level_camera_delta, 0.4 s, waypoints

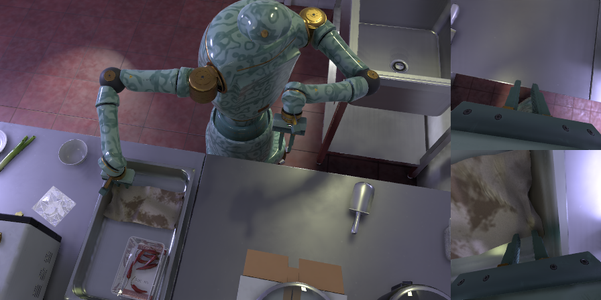R -436 1384 577, -10 99 3, -98 -11 19, 24. L 172 1249 657, -10 89 -44, -98 -1 19, 22. Camera 1409, -3 89 46, 100 3 0

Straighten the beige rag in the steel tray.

R497505501500500501500 L500500500
